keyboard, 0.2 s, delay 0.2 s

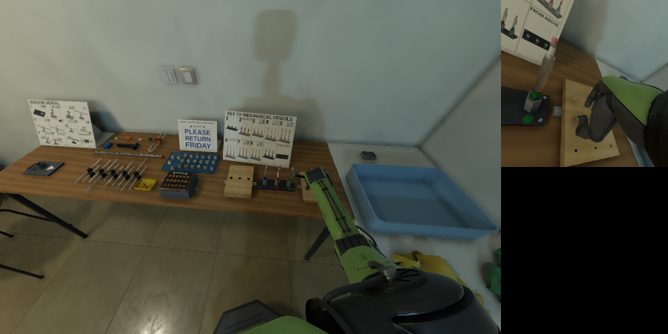R 303 679 543, 4 100 7, 51 -8 86, 10, tips 17 30 106, 18 65 108, 6 43 74, -10 40 66. Base. Head -17 45. Camera 737, 0 71 70, 100 0 0

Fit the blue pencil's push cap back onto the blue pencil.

> f13 q1
